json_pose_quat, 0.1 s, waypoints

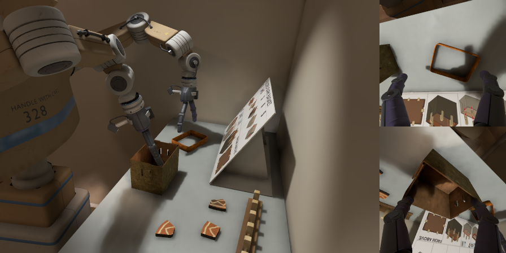R 429 -18 107, 34 15 -93, -40 92 0, 119, tips 0 -69 147, 0 67 148. L 504 225 91, 3 -14 -99, 26 96 -13, 126, tips 0 82 141, 0 -81 143. Base. Camera 576 -675 495, -6 91 -41, 99 9 6
{"right": {"position": [0.429, -0.018, 0.107], "rotation": [0.186, -0.201, 0.961, 0.040], "gripper": 0.119, "thumb": [0.000, -0.069, 0.147], "index": [0.000, 0.067, 0.148]}, "left": {"position": [0.504, 0.225, 0.091], "rotation": [0.027, 0.131, 0.989, -0.067], "gripper": 0.126, "thumb": [0.000, 0.082, 0.141], "index": [0.000, -0.081, 0.143]}, "base": [0.000, 0.000, 0.000]}

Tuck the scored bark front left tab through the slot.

{"right": {"position": [0.429, -0.018, 0.106], "rotation": [0.184, -0.199, 0.962, 0.041], "gripper": 0.126, "thumb": [0.000, -0.072, 0.146], "index": [0.000, 0.073, 0.146]}, "left": {"position": [0.509, 0.237, 0.089], "rotation": [0.054, 0.206, 0.976, -0.048], "thumb": [0.000, 0.082, 0.142]}, "base": [0.000, 0.000, 0.001]}
